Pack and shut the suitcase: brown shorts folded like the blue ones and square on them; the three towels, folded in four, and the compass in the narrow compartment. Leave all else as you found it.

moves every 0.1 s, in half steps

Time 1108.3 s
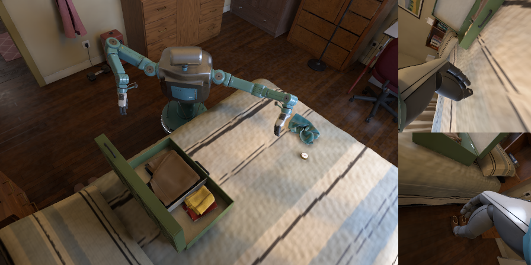C552 R396832547500600507490507401036t515521624i521572625m504572625e369764632 L649810494514596475557512581008t515465624i521442625m504441625e628798578

B451546507
B452545507
B453543507
B456541506
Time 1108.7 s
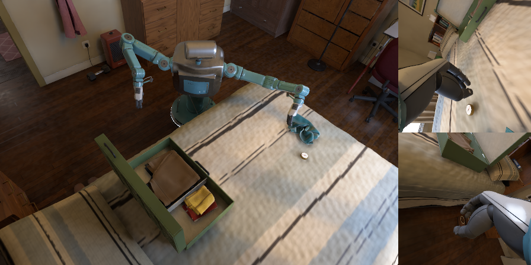C552 R420832564500600507492507401036t515521624i521572625m504572625e391764649 L674810517515596475555513582008t515465624i521442625m504441625e651798600

B460537505
B465533505
B471527505
B477522504
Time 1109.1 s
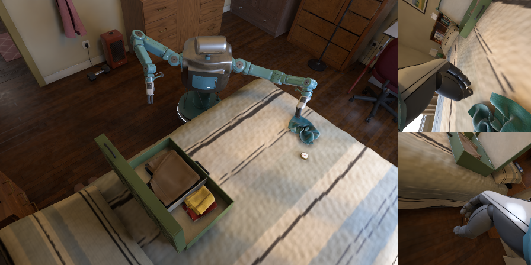C552 R439832578500600507494507400036t515521624i521572625m504572625e407764662 L694810535515596475554513583008t515465624i521442625m504441625e668798617

B484515502
B491509501
hold
hold
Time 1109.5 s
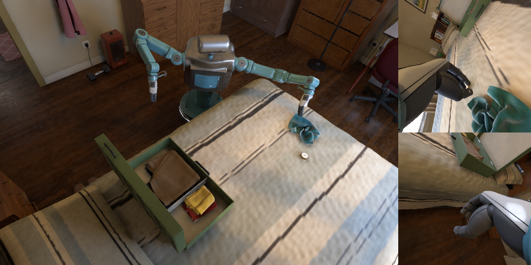C552 R443832581500600507494507400036t515521624i521572625m504572625e412764665 L698810539515596476554513583008t515465624i521442625m504441625e673798622

hold
hold
hold
hold
L500502502500492502500t500502500i500498500m500498500
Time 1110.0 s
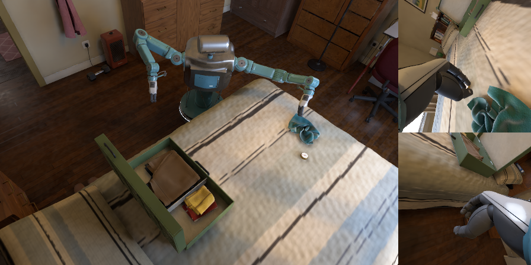C552 R443832581500600507494507400036t515521624i521572625m504572625e412764665 L698810539515596476554512583008t515465624i521442625m504441625e673798622

L498504502500484504500t500508500i500493500m500493500
L494504504502478504500t500513500i500487500m500487500e506498532
L492506504502472506500t500514500i500487500m500487500e503516524
L492506504500470508500i500491500e501526516
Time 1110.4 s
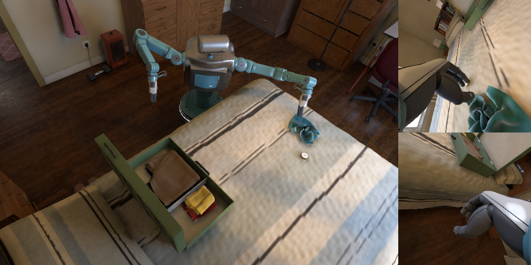C552 R443832581500600507494507400036t515521624i521572625m504572625e412764665 L697811540516596479540513591031t515476624i521430625m504430625e675799627

L494508504500470508500e498534510
L494506504500468506500
L492506504502468506500
L492506506502468506500
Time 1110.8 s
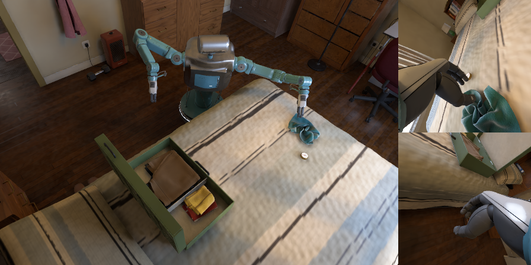C552 R443832581500600507494507400036t515521624i521572625m504572625e412764665 L696812540516597482520515597039t515481624i521426625m504426625e674805629

L494506506500470508500
L494508504500470508500
L494508504502468506500
L492508504502468506500
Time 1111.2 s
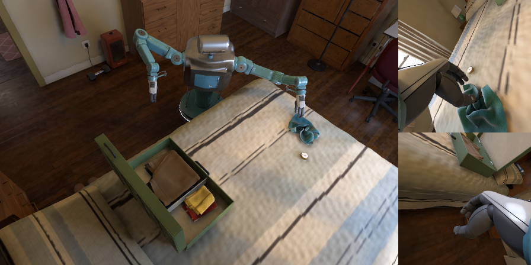C552 R443832581500600507494507400036t515521624i521572625m504572625e412764665 L694814542514598486493515599040t515481624i521426625m504426625e673809630

L494506504500470506500
L496504504500476506500
L496504504500482504500
L496502502500490502500
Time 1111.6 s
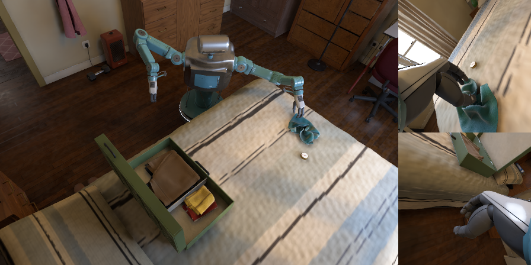C552 R443832581500600507494507400036t515521624i521572625m504572625e412764665 L693815543512599488475515596040t515481624i521426625m504426625e673811630

hold
hold
hold
hold
L506506506502494502500
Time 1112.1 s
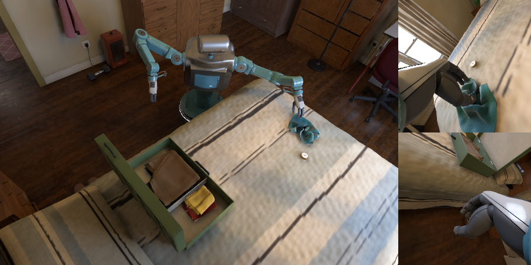C552 R443832581500600507494507400036t515521624i521572625m504572625e412764665 L693815543512599489473514595040t515481624i521426625m504426625e673811630

L511514515502488502500
L515522521502482504500
L519526527504478504500
L521528529504476504500
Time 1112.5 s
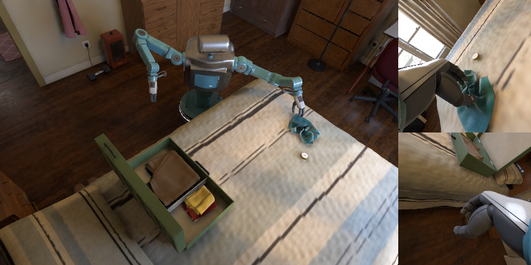C552 R443832581500600507494507400036t515521624i521572625m504572625e412764665 L696820548511599492460511591040t515481624i521426625m504426625e672815631

L523530529504476504500
L523530529504478504500
L520528531504478506500
L521528529504476504500
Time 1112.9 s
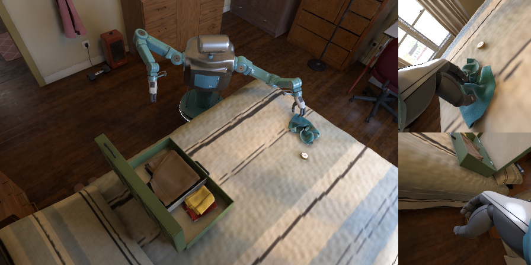C552 R443832581500600507494507400036t515521624i521572625m504572625e412764665 L701826554507600496444508583040t515481624i521426625m504426625e670821634

L521530529504476504500
L521532525504478504500
L519536523504480506500
L517538519502480506500
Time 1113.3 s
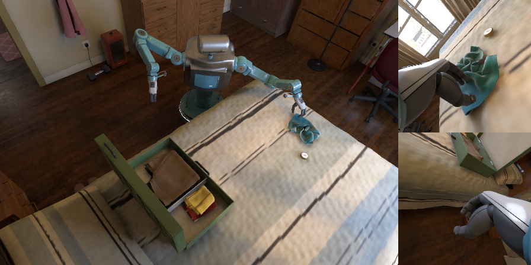C552 R443832581500600507494507400036t515521624i521572625m504572625e412764665 L705833560504600499432503573040t515481624i521426625m504426625e669825635

L515540517502480506500
L515540515502482506500
L513542513502484506500
L508544508
